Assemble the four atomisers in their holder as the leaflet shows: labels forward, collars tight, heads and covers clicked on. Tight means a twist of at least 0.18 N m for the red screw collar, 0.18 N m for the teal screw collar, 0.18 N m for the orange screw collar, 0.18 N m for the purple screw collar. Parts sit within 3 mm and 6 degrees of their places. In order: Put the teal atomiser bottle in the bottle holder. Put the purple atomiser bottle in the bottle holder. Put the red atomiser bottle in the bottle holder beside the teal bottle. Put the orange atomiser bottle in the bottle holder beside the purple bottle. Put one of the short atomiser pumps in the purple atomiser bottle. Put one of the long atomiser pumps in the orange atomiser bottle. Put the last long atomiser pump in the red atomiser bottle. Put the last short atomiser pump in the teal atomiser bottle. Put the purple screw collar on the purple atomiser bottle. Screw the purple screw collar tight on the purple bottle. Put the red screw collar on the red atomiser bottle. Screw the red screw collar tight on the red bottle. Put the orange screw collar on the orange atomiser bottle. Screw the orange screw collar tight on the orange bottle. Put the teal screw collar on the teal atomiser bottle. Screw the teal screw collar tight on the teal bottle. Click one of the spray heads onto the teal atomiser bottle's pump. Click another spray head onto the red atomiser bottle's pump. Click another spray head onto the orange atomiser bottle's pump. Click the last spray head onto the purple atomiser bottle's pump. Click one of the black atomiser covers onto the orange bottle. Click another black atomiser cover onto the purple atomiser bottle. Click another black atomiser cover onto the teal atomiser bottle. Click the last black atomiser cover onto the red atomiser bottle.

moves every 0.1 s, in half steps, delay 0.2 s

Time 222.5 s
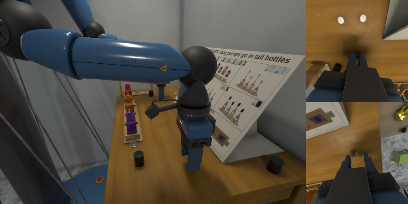C524 R523572318500600500509500400041e445494321 L511578439500600500498500400012e437490431

hold
L499490498
L496470495
L485452484
L470440468
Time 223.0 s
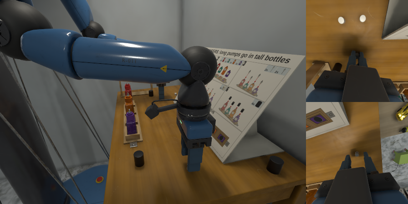C524 R523572318500600500509500400041e445494321 L511576439500600500498500400012e436491431

L455434451
L444432437
L438432432
L436432430500502503500
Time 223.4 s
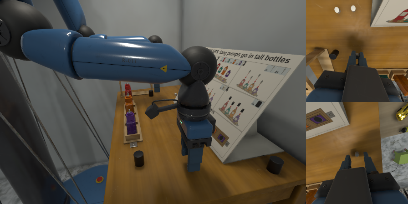C524 R523572318500600500509500400041e446494321 L504563430501600500498500400012e426494429

L435434429
L434438427
L433450426
L435466426
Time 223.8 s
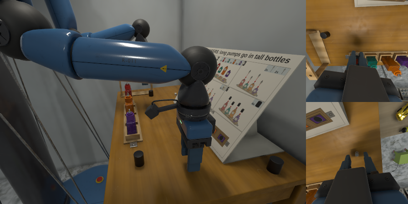C524 R523572318500600500509500400041e446494321 L490548415501600500497500400012e412496427

L444486434498502501500
L456506443
L471520459
L487528480
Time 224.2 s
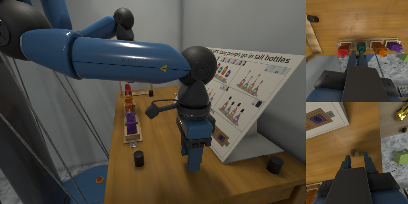C524 R523572318500600500509500400041e446494321 L477542400500600500496500400012e404497428

L495524494
L496512498500500500500
L497502500
hold
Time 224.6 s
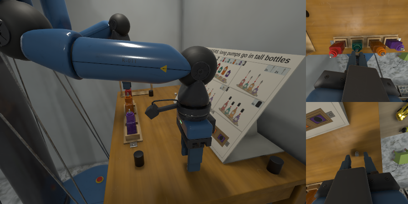C524 R523572318500600500509500400041e445494321 L474547396500600500496500400012e402497429

hold
hold
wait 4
L502512499
L502526499
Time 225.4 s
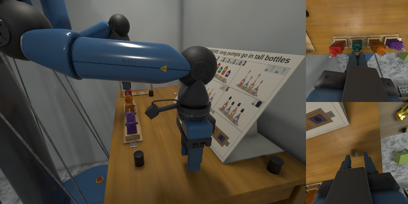C524 R523572318500600500509500400041e445494321 L474547396500600500496500400012e402497429

L502526499
L500518500
L498510501
L498506501
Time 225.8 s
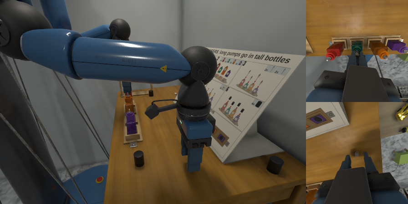C524 R523572318500600500509500400041e445494321 L474551395500600500496500400012e402497429

hold
hold
L500492500
L500478500
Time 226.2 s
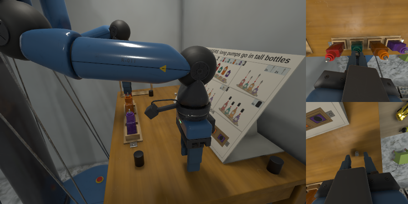C524 R523572318500600500509500400041e445494321 L474551395500600500496500400012e402497429

L498476501
L496482501
L496490501
hold
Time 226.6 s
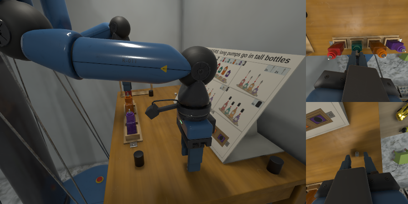C524 R523572318500600500509500400041e445494321 L474548395500600500496500400012e402497429

hold
hold
hold
hold
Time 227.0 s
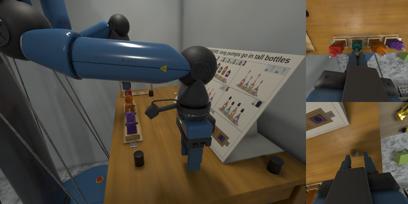C524 R523572318500600500509500400041e445494321 L474547396500600500496500400012e402497429

hold
L502512499
L503524500
L503526500
L500520500
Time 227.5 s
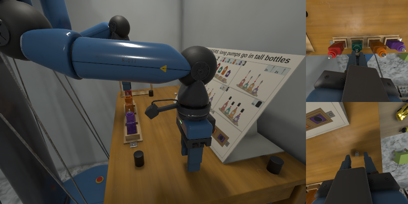C524 R523572318500600500509500400041e445494321 L474549395500600500496500400012e402497429

hold
hold
hold
L500492500
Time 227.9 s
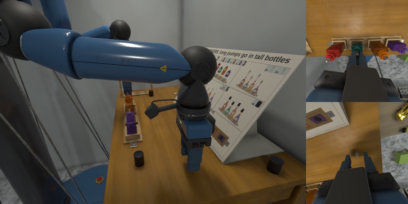C524 R523572318500600500509500400041e445494321 L474551395500600500496500400012e402497429

L500480500
L498476501
L496480501
hold
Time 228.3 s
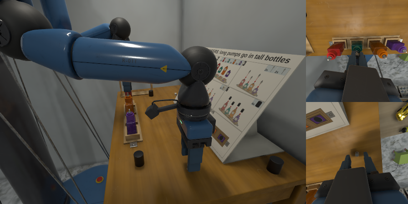C524 R523572318500600500509500400041e445494321 L475549395500600500496500400012e402497429

hold
hold
hold
hold
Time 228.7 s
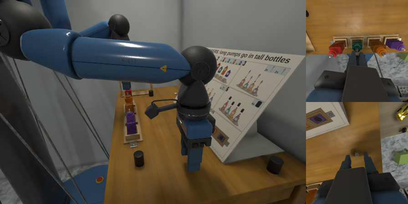C524 R523572318500600500509500400041e445494321 L474547396500600500496500400012e402497429

L500498500
hold
hold
hold
L502514499
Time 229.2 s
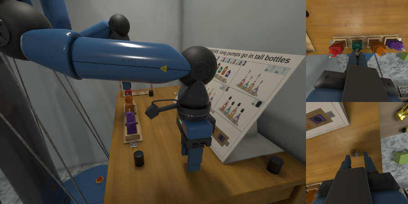C524 R523572318500600500509500400041e445494321 L474547396500600500496500400012e402497429

L502526499
L500524500
L500518500
L498510501
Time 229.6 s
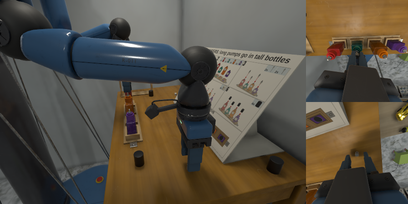C524 R523572318500600500509500400041e445494321 L474550395500600500496500400012e402497429

hold
L500500500
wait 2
L500504500
L500510500
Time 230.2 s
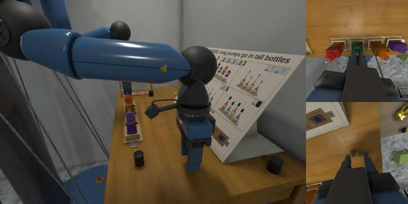C524 R523572318500600500509500400041e445494321 L474552396500600500496500400012e402497429

L500514500
L500518500
hold
hold
L500508500500500500515
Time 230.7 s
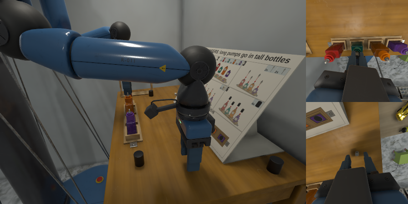C524 R523572318500600500509500400041e446494321 L474552395500600500496500400012e402496429

L500502500
L500500500
hold
hold
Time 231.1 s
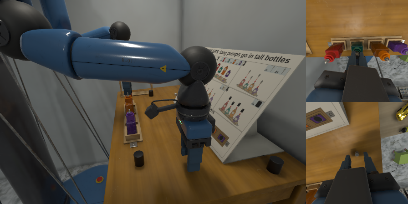C524 R523572318500600500509500400041e445494321 L474552395500600500496500400012e402497429

L498496501
L501478502
L506462505
L523464523
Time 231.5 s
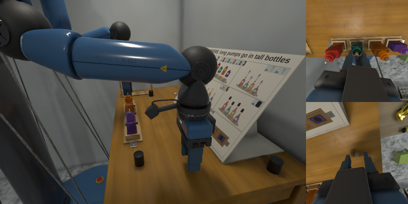C524 R523572318500600500509500400041e445494321 L474552395500600500496500400027e402497429

L542474541500498497500
L562486561501496494500
L577498574501496494500
L587510580501496494500
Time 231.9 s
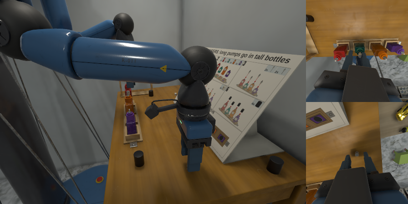C524 R523572318500600500509500400041e445494321 L479545400501600500497500400027e404497428

L589522580501494494500
L590532577501494492500
L590538577501494492500
L588542579501494492500
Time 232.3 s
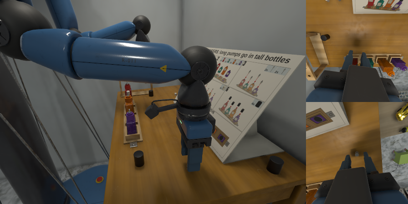C524 R523572318500600500509500400041e445494321 L498547417505600500500500400027e416496427

L587544577503494490500
L583546578501494492500
L576546575501496492500
L564546564502496493500
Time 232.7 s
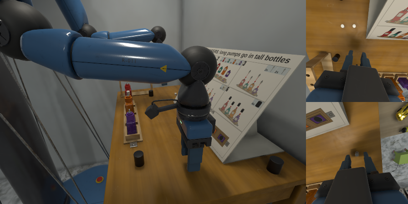C524 R523572318500600500509500400041e445494321 L518556434511599500505500400027e431492430

L549544551
L529540531500498497500
L511534511
L501520502
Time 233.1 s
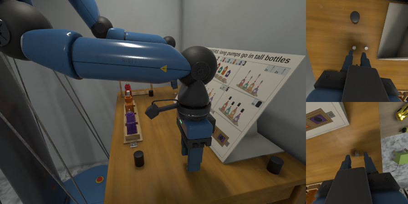C524 R523572318500600500509500400041e445494321 L532567449514599501508500400027e448485435

L500506500502500499500
hold
hold
hold
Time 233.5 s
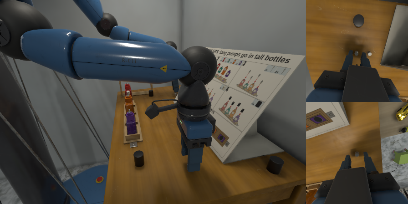C524 R523572318500600500509500400041e445494321 L533571451515599501508500400027e452483437

L500514500
L500528500
L500528500
L500520500
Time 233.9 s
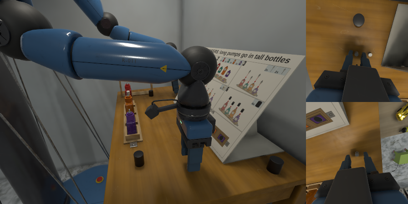C524 R523572318500600500509500400041e445494321 L533574451515599501508500400027e452482437

L500510500
hold
hold
hold
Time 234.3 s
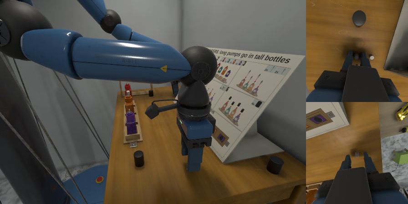C524 R523572318500600500509500400041e445494321 L534578451515599501508500400027e456480437

L500500500500500500473
hold
hold
hold
hold
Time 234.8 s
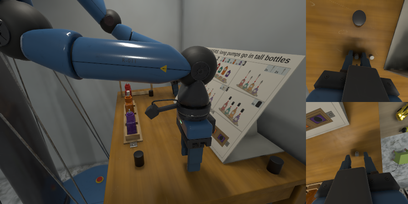C524 R523572318500600500509500400041e445494321 L534578451515599501508500400027e456480437

hold
L498496501
L497478500
L491458495
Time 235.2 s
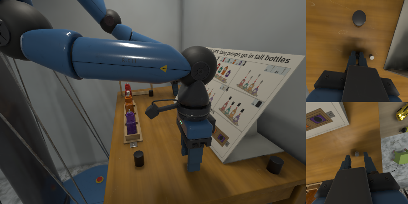C524 R523572318500600500509500400041e445494321 L534577451516599501508500400012e456480437

L473446485
L455440477500502500500
L436436469
L421432460500504500500
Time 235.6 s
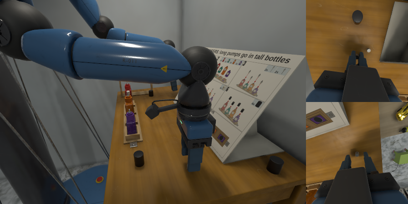C524 R523572318500600500509500400041e446494321 L530568449516599502508500400012e447486435

L413432453
L414432450498504501500
L416432446498504501500
L415436445498504501500
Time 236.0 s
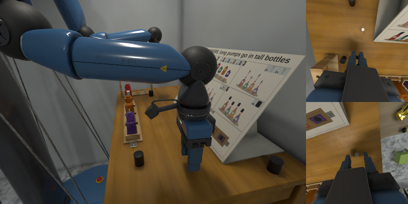C524 R523572318500600500509500400041e446494321 L512553440517599501506500400012e426494431

L410442443
L409446441500504503500
L409458444
L411472447498502501500
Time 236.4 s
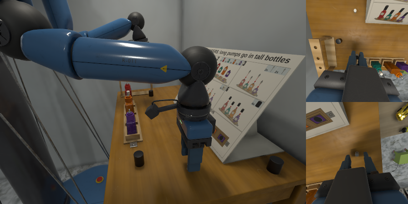C524 R523572318500600500509500400041e446494321 L493539428517599501503500400012e407497428

L423488456498502501500
L438504465500502500500
L460520478
L481530489
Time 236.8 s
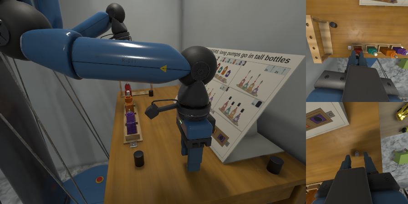C524 R523572318500600500509500400041e446494321 L475534417516599501501500400012e391496430

L495524496
hold
hold
hold
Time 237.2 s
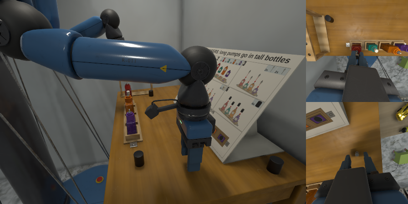C524 R523572318500600500509500400041e445494321 L471539415516599501501500400012e385494432

hold
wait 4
L500512500
L500524500498500501500
L498526501
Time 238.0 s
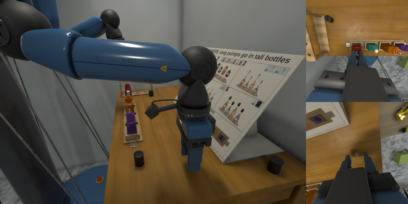C524 R523572318500600500509500400041e445494321 L471539415516599501501500400012e385494432

L498520501
L499510498
hold
hold
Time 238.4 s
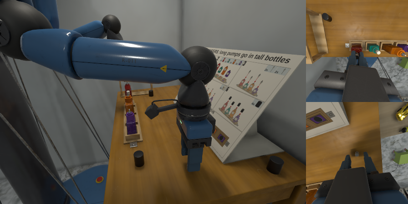C524 R523572318500600500509500400041e445494321 L471544415516599500501500400012e384494432

hold
L500504500
L500510500
L500512500
L500516500
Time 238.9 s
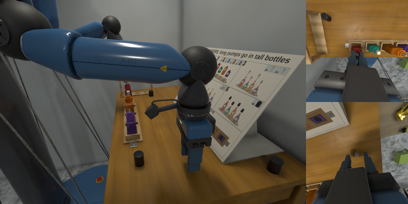C524 R523572318500600500509500400041e445494321 L471544415516599500501500400012e384494432

hold
hold
L500508500500500500515
L500500500
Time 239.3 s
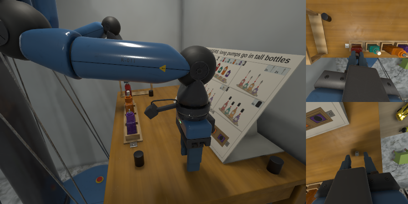C524 R523572318500600500509500400041e446494321 L471545415516599500501500400012e384494432

hold
hold
hold
L497494500
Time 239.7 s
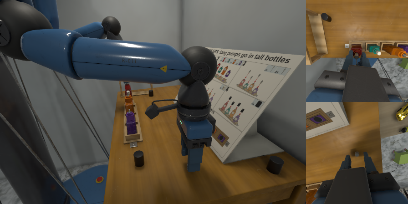C524 R523572318500600500509500400041e445494321 L472545415516599500501500400027e384494433

L500478500
L507464502500502500500
L525466509500504500500
L545476516500506500500
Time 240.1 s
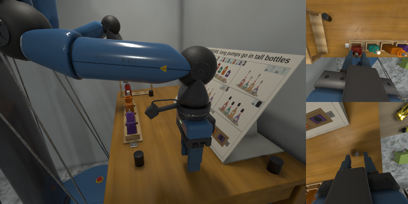C524 R523572318500600500509500400041e445494321 L471543415517599500501500400027e384494433

L570492525500510500500
L587508531500514500500
L597524534500518500500
L601536533500520500500
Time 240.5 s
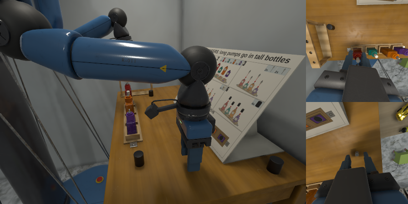C524 R523572318500600500509500400041e445494321 L481538418517599499496500400027e394496429

L598546533500520500500
L596552532502522499500
L594554534502522499500
L592556535502520499500
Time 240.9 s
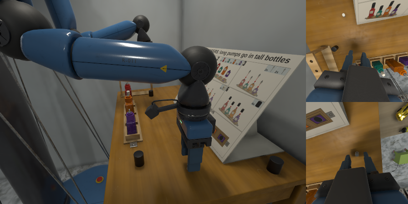C524 R523572318500600500509500400041e445494321 L503545426516599496481499402027e414496428

L589556537502518499500
L584556537500516500500
L569554530500512500500
L551550524500508497500
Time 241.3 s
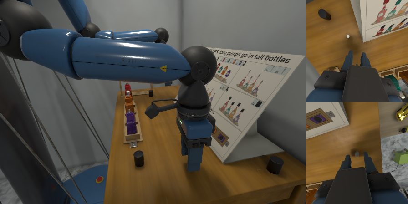C524 R523572318500600500509500400041e445494321 L524558434515599494466500406027e436491431

L528542514500504497500
L509534505502502499500
L500520500
hold
